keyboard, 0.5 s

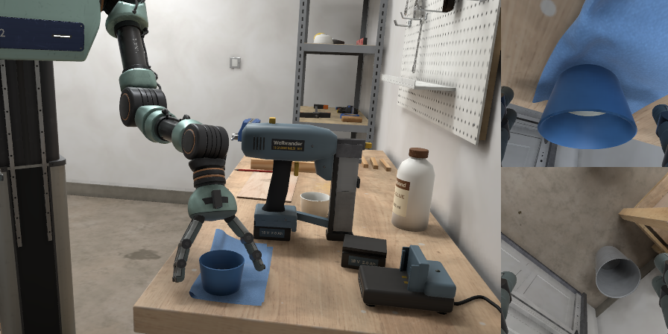R -371 143 480, 0 100 0, 80 0 60, 126, tips 0 -75 146, 12 74 147, -12 74 147. L -41 360 711, 17 87 -47, 94 0 35, 126, tips 0 75 146, 12 -74 147, -12 -74 147. Camera 397, 1 24 97, 100 -4 0

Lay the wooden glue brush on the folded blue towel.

L> a21 r39 w55 i1 e1 j2 x31 thumb 0 -18 0 index 0 21 -1 middle 0 21 -1
